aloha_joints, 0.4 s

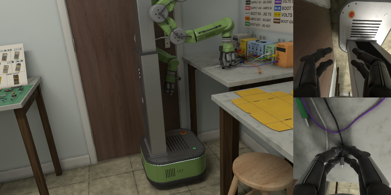R joints 5 -52 75 78 135 127 -147, 353 -219 865, 1 0 -100, 12 -99 0, 0, tips 18 -4 147, 18 7 147, -18 11 147, -18 -12 146. L joints -9 -37 -7 98 159 81 -105, 55 192 600, -25 0 -97, 0 -100 0, 50, tips 18 33 146, 18 -33 146, -18 -33 146, -18 33 146. Torso joints 746. Base. Camera -407 -1714 1305, 14 93 -35, 98 -19 -10
[-0.155, -0.639, -0.117, 1.705, 2.777, 1.417, -1.839, 0.40, 0.018, 0.033, 0.146, 0.018, -0.033, 0.146, -0.018, -0.033, 0.146, -0.018, 0.033, 0.146, 0.080, -0.909, 1.318, 1.368, 2.359, 2.213, -2.558, 0.00, 0.018, -0.004, 0.147, 0.018, 0.007, 0.147, -0.018, 0.011, 0.147, -0.018, -0.012, 0.146, 0.746, 0.000, 0.000, 0.000]

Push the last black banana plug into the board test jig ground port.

[-0.158, -0.639, -0.116, 1.706, 2.777, 1.419, -1.837, 0.40, 0.018, 0.033, 0.146, 0.018, -0.033, 0.147, -0.018, -0.033, 0.147, -0.018, 0.033, 0.147, 0.077, -0.907, 1.324, 1.358, 2.347, 2.226, -2.556, 0.00, 0.018, 0.027, 0.126, 0.018, -0.035, 0.115, -0.018, -0.030, 0.119, -0.018, 0.029, 0.118, 0.746, 0.000, 0.000, 0.000]
